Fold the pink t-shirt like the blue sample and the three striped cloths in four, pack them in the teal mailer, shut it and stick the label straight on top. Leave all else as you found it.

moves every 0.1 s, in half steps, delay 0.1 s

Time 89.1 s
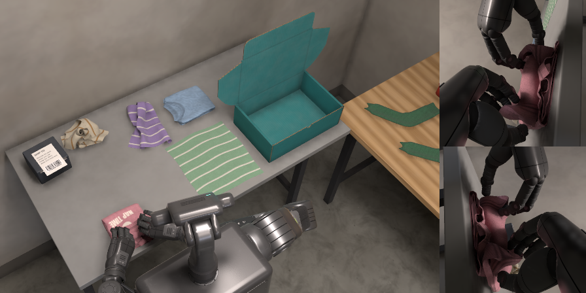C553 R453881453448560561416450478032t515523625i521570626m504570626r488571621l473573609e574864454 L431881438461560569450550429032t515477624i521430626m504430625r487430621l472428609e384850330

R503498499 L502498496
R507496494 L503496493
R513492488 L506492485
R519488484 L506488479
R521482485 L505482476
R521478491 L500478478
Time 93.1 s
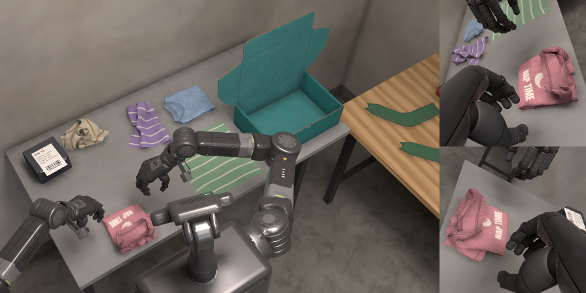C553 R459856471500600500404500474034t515522625i521571626m504571626r488572622l473574609e557822486 L414856439500600500442500418032t515477624i521430626m504430625r487430621l472428609e369807349

R483500484502492501500t500485500i500515500m500515500r500515500l500515500 L489496489
R474502479502490501500t500488500i500512500m500512500r500512500l500509500 L484496487
R463504474500486500500 L479496483
R458508470500484500500l500502500 L478494480
R455512467500482500500l500502500 L476494479
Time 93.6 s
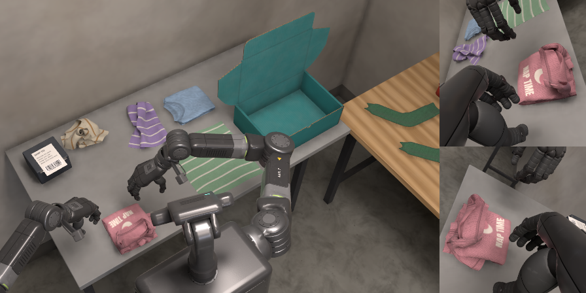C553 R451857466500600500406500465065t515507625i521587626m504587626r487587622l472588609e548824487 L409855436500600500442500418032t515477624i521430626m504430625r487430621l472428609e369807345

R457518467500482500500 L476494479
R459522468500482500500 L479494483
R463524470499482502500 L481496484
R466526473499484502500e457510493 L484498487
R468530474499484502500 L486498488
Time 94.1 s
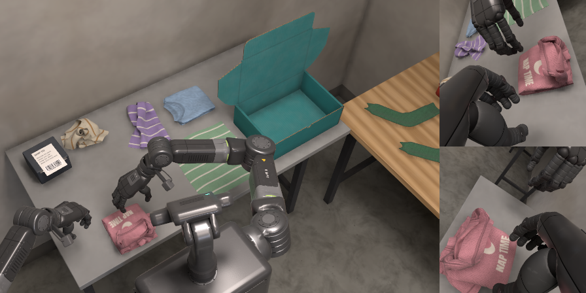C553 R441863459500600500413500451066t515507625i521587626m504587626r487588622l472589609e536827486 L404855432500600500442500418032t515477624i521430626m504430625r487430621l472428609e369807339

R469538475502484501500 L489498491
R474546474502486501500 L490498492
R486548481500492500500 L494498493
R496546490499496502500 L498496495
R505538493 L499496497
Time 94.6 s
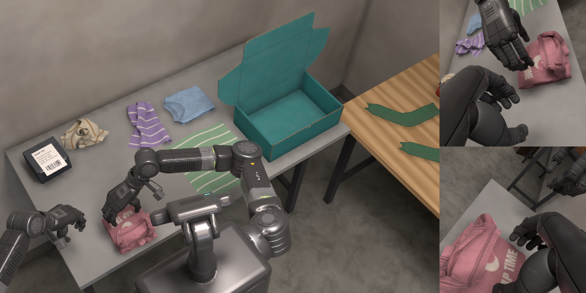C553 R435873454501600500418500443066t515507625i521587626m504587626r487588622l472589609e529833483 L401855431500600500442500418032t515477624i521430626m504430625r487430621l472428609e369807337

R507528492
R515516485500500500500 L501498498
R520504478
R525498469
R527498466
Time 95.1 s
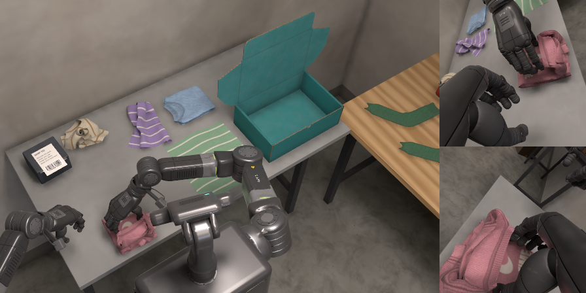C553 R438878451500600500418500443066t515507625i521587626m504587626r487588622l472589609e532835483 L401855430500600500442500418032t515477624i521430626m504430625r487430621l472428609e369807337

R527500466 L503498499
R524500469
R521500474 L501498498
R517500479
R512500486
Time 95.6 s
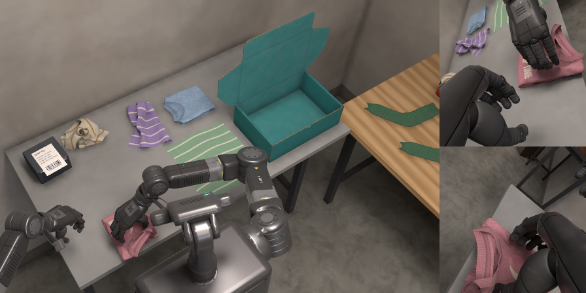C553 R443878443500600500418500443066t515507625i521587626m504587626r487588622l472589609e535836483 L400855430500600500442500418032t515477624i521430626m504430625r487430621l472428609e369807336

R508498490
hold
hold
hold
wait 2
L504496502
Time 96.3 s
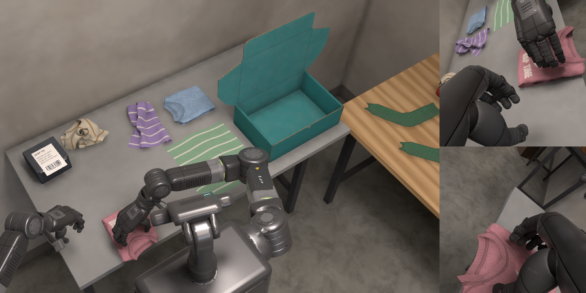C553 R444878442500600500418500443066t515507625i521587626m504587626r487588622l472589609e535837483 L400855430500600500442500418032t515477624i521430626m504430625r487430621l472428609e369807336

hold
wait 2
R503496499t500502500i500498500m500498500r500498500l500499500 L506498500500502500500t500503500i500497500m500497500r500497500l500497500
R503492499t500506500 L510502502503504499500
R504486502t500501500i500499500r500499500 L517506507503506497500
R502480505499500502500t500506500i500497500m500498500 L524512510505508498500m500499500
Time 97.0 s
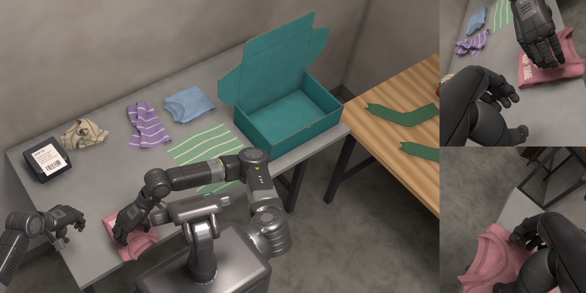C553 R444878442500600500418500443061t515510625i521586626m504586626r488586622l473588609e535836483 L401855431501600501441501419037t515479624i521428626m504428625r487427621l472425609e369808337

R504474510498500504500t500498500i500500499m500500499 L531516515506512496500e499504519
R505472515496500505500e513482510 L538522518507514494500
R509478521495500507500i500501500m500501500e523488507 L543524522509516493500
R511486526494500509500 L545526523509518493500
R517494537493500512500 L545526523509518493500
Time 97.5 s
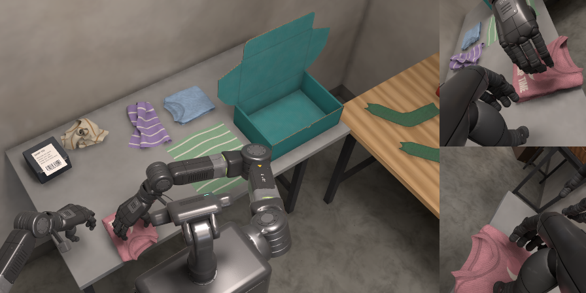C553 R445872445496600497418495443062t515509625i521585625m504586625r488586622l473588609e539834484 L410860435506600506433508427037t515479624i521427626m504427625r487427621l472425609e369811343

R522496548489500515500 L547526522510518491500
R527498556489500515500 L547528522508518490500
R528500559487500516500 L547528522508516490500
R523500550489500515500 L539532520507514492500
R517504544491500511500 L534536516507512494500
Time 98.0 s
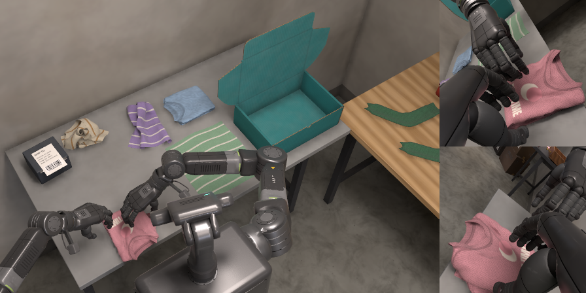C553 R450872458483598488420479444062t515508625i521585625m504586625r488586622l473588609e553836482 L422869441515598512423519439037t515479624i521427626m504427625r487427621l472425609e370818350

R510518528494500509500 L527542513504510495500
R505534519495500507500 L522548509503508497500
R503544510 L517550507
R502544505499500502500 L509548504501502498500e506520511
R502538501 L504540500
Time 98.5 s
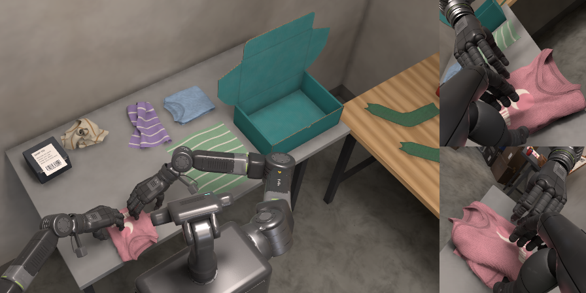C553 R451879463478596484421473445062t515508625i521585625m504586625r488586622l473588609e556841480 L427879444518597513420522444037t515479624i521427626m504427625r487427621l472425609e372825355

R500532500 L501534498
R501524498 L501526498
R501518498 L501520498
R503510499 L500510500
L503506499
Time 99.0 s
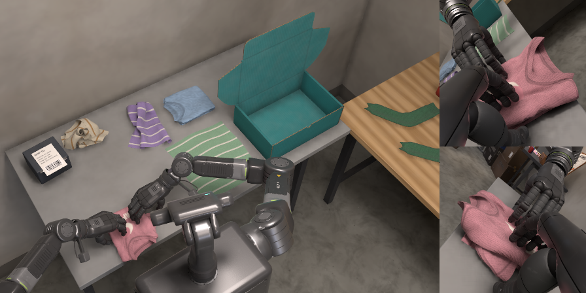C553 R451885463478596485421473445062t515509625i521585625m504586625r488586622l473588609e556843479 L427886444519597513420523444037t515479624i521427626m504427625r487427621l472425609e373828355

R501510498
R501510498497500501500i500501500
Lt500500501
Rt500499500
Lt499501501
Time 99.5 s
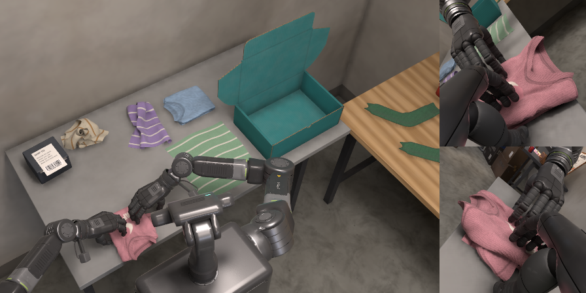C553 R451885463478596485421473445062t515509624i521586625m504586625r488586622l473588609e555843479 L427886444519597513420522444037t515479625i521427626m504427625r487427621l472425609e373828356

Rt500502500i500497500m500497500r500497500l500497500 Lt499498500i500503500m500503500r501503500l500502500
R499510497t500505500i500495500m500495500r500495500l500495500 L504506502t500494500i500506500m500505500r501505500l500505500
R497510497i500495500m500495500r500495500 L506506502m500505500r500505500
R494510493t500505500i500495500m500495500r500495500l500496500 L507506503t500495500i500506500m500505500r500505500l501505500
R494510493t500505500i500495500m500495500r500495500l500496500 L506504502t500495500i500506500m500505500r500505500l501506500
R494510493t500505500i500495500m500495500r500495500l500496500 L506504502i500506500m500505500r500505500
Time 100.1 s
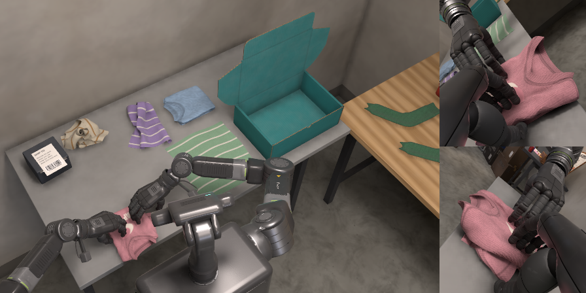C553 R450885463478596485421473445053t515511624i521580625m504580625r488580622l473582609e555843479 L427886445519597513420523444025t515473625i521434626m504433625r488433622l472431609e373828356

R496510494t500505500i500495500m500495500r500495500l500496500 L506504502t500495500i500507500m500505500r500505500l500505500
R494508493t500505501i500495500m500495500r500495500l500496500 L506504502t500496500i500507500m500505500r500505500l500505500
R495508491i500495500m500495500r500495500l500496500 L506502502t500495500i500507499m500506500r500505500l500506500
R495508491t500504501i500495500m500494500r500495500l500496500 Lt500495500i500508499m500506500r500505500l500506500
R496508494t500505500i500494500m500494500r500495500l500495500e497500501 Lt500494499i500508499m500506499r500505500l500506500
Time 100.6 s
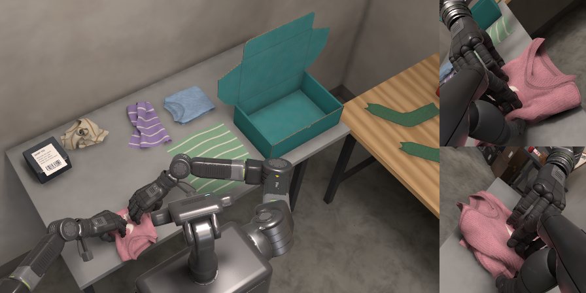C553 R449885462478596484421473445041t515517625i521573626m504573626r488572622l473575609e554844479 L429886446519597513420523444011t515467625i521442626m504440626r488441622l473440610e374829357

R494508493t500506500i500494500m500494500r500495500l500495500 Lt500493499i499507499m500506499r500505500l500506500
R494508493t500506500i500494500m500494500r500495500l500495500 L499504497t500493499i499508498m500506499r500505500l500506500
R496508494t500505500i500494500m500494500r500495500l500495500 Li499503499m500506500r500506500l500506500
R496506494t500505500i500494500m500494500r500495500l500495500 Lt501490497i499508497m500504498r500507500
R496506494t500505500i500493500m500493500r500495500l500495500 Lt504472488i498518493m500509495
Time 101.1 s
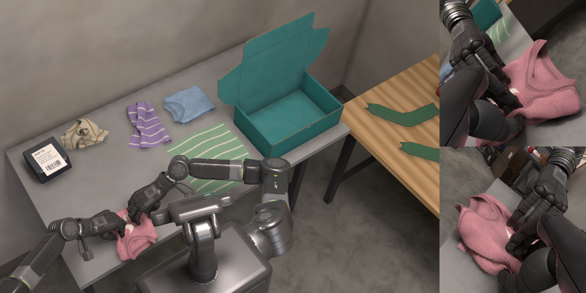C553 R448886461477596484421472445024t515526625i521565626m504564626r488563622l473567609e552844479 L429886446519597513420524444004t514464625i521446626m504444627r487449623l472450610e374829357

Rt500505500i500493499m500493499r500495500l500495500 Lt507458476i498527487m501514492r500504499
R499506497t500506499i500493499m500493499r500495500l500495500 L499504497499500502500t508455472i499530485m501515492
Rt500506499i500493499m500498499r500495500l500495500 Lt509456473
Rt500506500r500495500l500495500
Rr500495500l500495500
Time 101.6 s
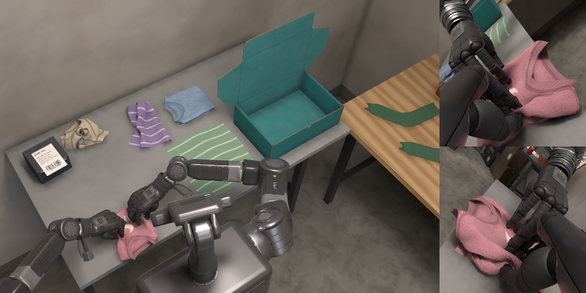C553 R447886460476596484422471445013t515531624i521559626m504560626r488556622l472559609e552844479 L429886446519597513420523444000t514461624i521446627m501445625r487451623l472451610e373829357

Rt500506500i500498499r500494500l500495500
Rt500507499r500494500l500494500
Rt500508499r500495499l500494500
Rt500508499
Rt501506499
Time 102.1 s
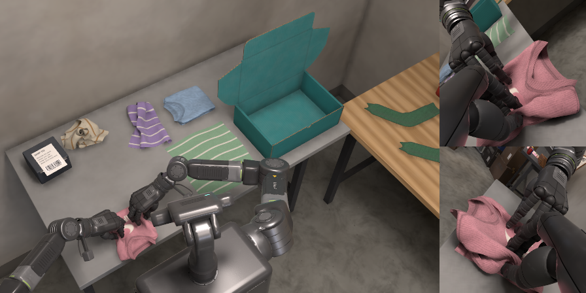C553 R447886460476596484422471445009t514536625i521560626m504560625r487549622l472550610e552844479 L429886446519597513420523444000t514461624i521446627m501446625r487451622l472451610e373829358

Rt502519493i499488496m500494498r500504500l500504500
Rt505535483i498479492m500489496r500503500
Rt507544472i498473487m500486494
R504504500i499473487 L499502497
R504498502 L499496497
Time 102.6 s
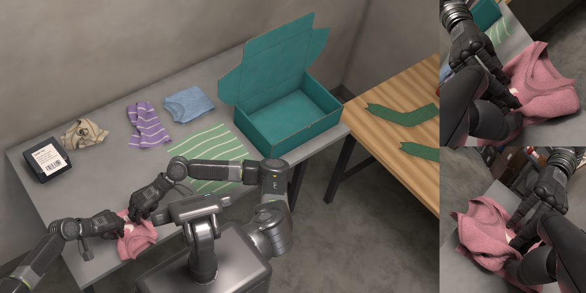C553 R447886460476596484422471445001t514543623i520559626m503559625r487552622l472554610e552844479 L429886446519597513420523444000t514461624i521446627m501446625r487451622l472451610e373829358

R502492501502500496500m502487494 L499490497497500501500
R501484503 L498482499
R501474503503500497500 L497474501498500504500
R500468504503500497500t507539474 L497468503498500504500
R498464506503500497500 L496466505
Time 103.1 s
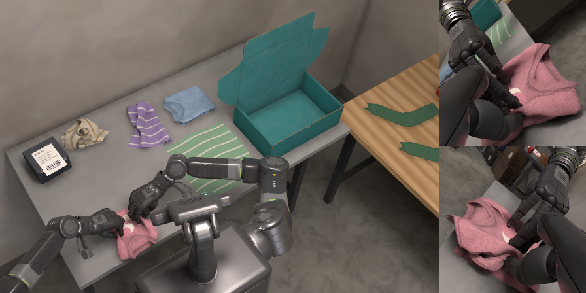C553 R447882461478596485421474444001t515543623i521559626m504559625r487552622l472554610e551842480 L428883446518598512420521444000t514461624i521446627m501446625r487452622l472451610e373826358

R496466509502500496500 L494466509497500503500
R493466512502500494500 L494466510
R493470512502500494500 L492470510498500504500
R494474510503500497500 L492476510e498480510
R497482507503500497500 L493482506499500502500e499486508
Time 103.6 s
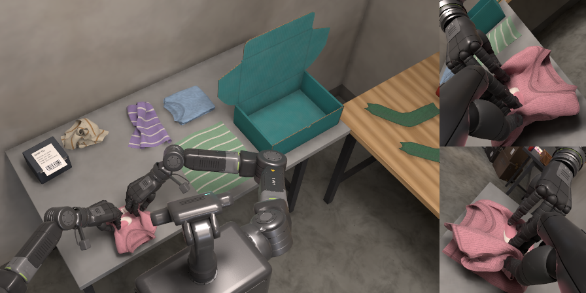C553 R445874464482597487420478444001t515543623i521559626m504559625r487552622l472554610e548838482 L426875449515598511419519444000t514461624i521446627m501445625r487452622l472451610e372822360

R498488506 L496488505e500490506
R499494502 L499494502e500496504
L500496500499500502500e500498504
hold
hold
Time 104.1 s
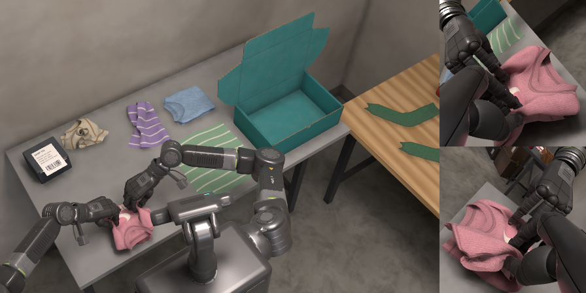C553 R444873465483598488420479444001t515543623i521559626m504559625r487552622l472554610e547837483 L426873449515598510419518444000t514461624i521446627m501445625r487452622l472451610e372821361

hold
R503500499 L501500498
R504504495 L502504494501500498500
R507510492499500502500 L506510491
R509516489498500504500 L506516490501500498500
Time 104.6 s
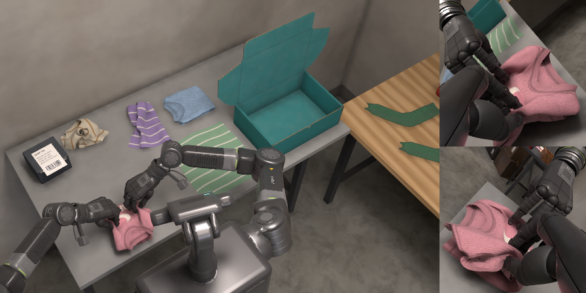C553 R445874464482598487420478444001t515543623i521559626m504559625r487552622l472554610e548837483 L426875449516598510419519444000t514461624i521446627m501445625r487452622l472451610e372822361

R509524489496500505500 L509524489503500499500
R509526489496500505500 L510530487503500497500
R507530488496500505500 L509532489
R506528490498500506500 L506530490502500496500
R506526491 L506528491
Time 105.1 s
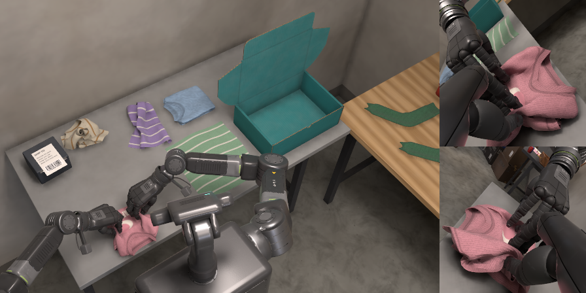C553 R446881461478596485421474444001t515543623i521559626m504559625r487552622l472554610e551842480 L428882447517598512420521444000t514461624i521446627m501446625r487453622l472451610e373826358

R504520495499500502500 L504524495502500496500
R502514496 L502518496
R501508498 L502510496
R501504498
L501502498
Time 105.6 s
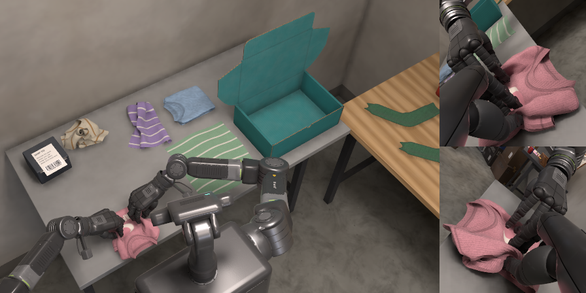C553 R447884461478596484421473445001t515543623i521559626m504559625r487552622l472554610e552844479 L428885446519597513420523445000t514461624i521446627m501446625r487453622l472451610e374829358

hold
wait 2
Rt506534479i499477489m500490495r500503500l500503500
R503498499t503510494i500495497m500503499r500510501l497513502
Rt501479501i501516500m500516500r500521501l499525501
Rt501467502i501523500m500521501r501523500l500522500
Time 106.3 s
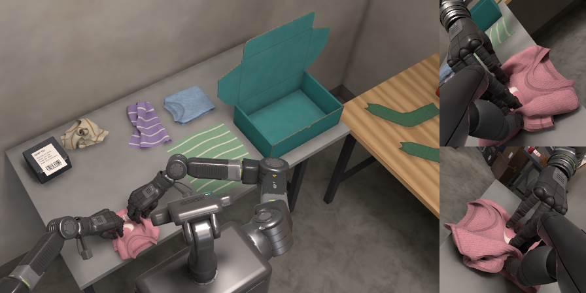C553 R447884461478596484421473445018t515535623i521567626m504569625r487568623l470573611e552844479 L428886446519597512420523445000t514461624i521446627m501446625r487453622l472451610e374829358

Rt500463501i500524499m500520500l501514499
Rt500481500i500512499m500510500r500511499l502509498
Rt500495500i500503500m500503500r500506499
Rt500502500r500504499
Rt500502500i500499500
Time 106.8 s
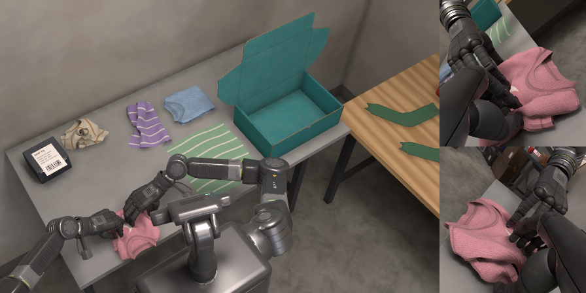C553 R447884461478596484421473445058t515510624i521584625m504583625r488583622l473585609e552844479 L428886446519597512420523445000t514461624i521446627m501446625r487453622l472451610e374829358

R504496502i500499500e503492503
R506494502
R507492503
R507492503
R507492503
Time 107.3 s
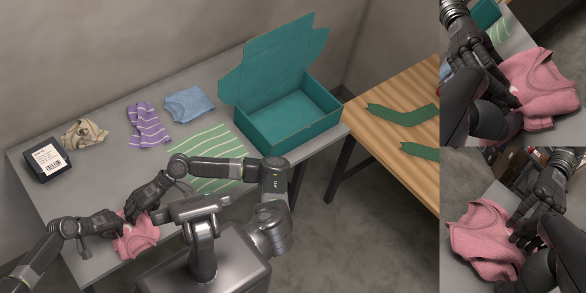C553 R448883462478596484421473445058t515510624i521583625m504583626r488583621l473585609e553842479 L428886446519597512420523445000t514461624i521446627m501446625r487453622l472451610e374829358

R506492502
R503490503
R503490503
R503492503
R504494502
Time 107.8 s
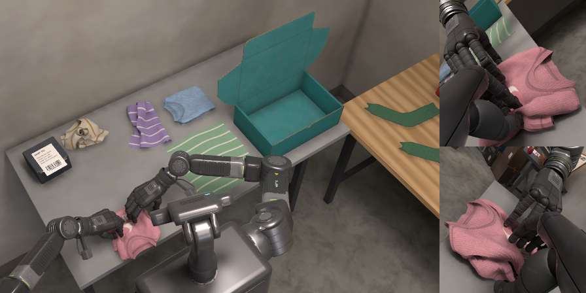C553 R449882463478596484421473445058t515510624i521583625m504583626r488583621l473585609e553842480 L428886446519597512420523445000t514461624i521446627m501446625r487453622l472451610e374829358

R502494501
hold
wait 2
R503500497499500502500
R505504493
R506508491499500502500
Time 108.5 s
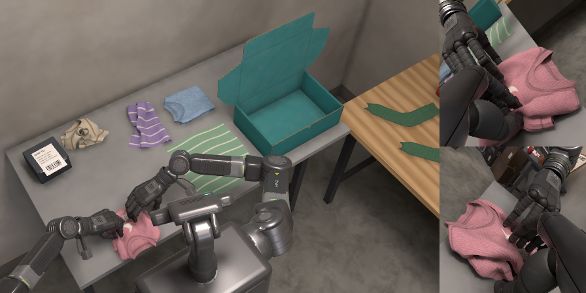C553 R449882463477596484422472445058t515510624i521583625m504583626r488583621l473585609e554842480 L428886446519597512420523445000t514461624i521446627m501446625r487453622l472451610e374829358

R506512490499500502500
R506516490
R506518491
R502514494
R502510496
